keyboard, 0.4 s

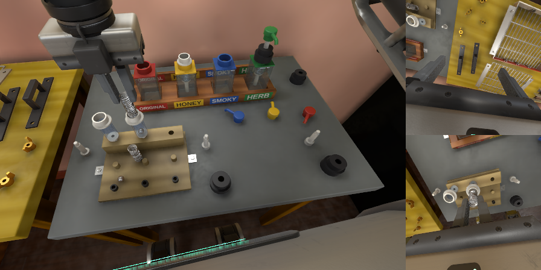R -141 234 244, 0 100 -1, 99 0 14, 18. L -438 103 220, 0 100 0, -98 0 -20, 110. Base. Head -11 56. Camera 1210, 0 83 56, 100 0 0

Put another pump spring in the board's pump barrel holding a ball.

R> f2 x6
